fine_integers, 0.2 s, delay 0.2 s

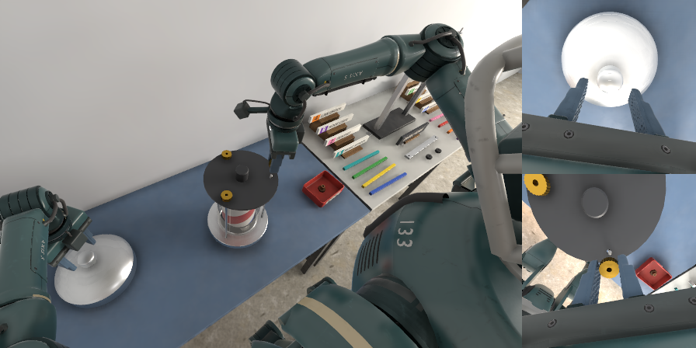R 408 23 321, 1 0 -100, 87 -49 1, 25. L 521 478 133, 1 0 -100, 65 -76 0, 56. Base. Camera 122 315 766, 47 -43 -77, -56 -82 11
40809,2325,32147,27102,15837,114,2482,52072,47836,13339,29469,10874,94,5551,0,0,0

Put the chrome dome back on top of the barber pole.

40880,2255,30045,27101,15837,115,1899,52209,47817,11541,29491,10857,103,5551,0,-1,0
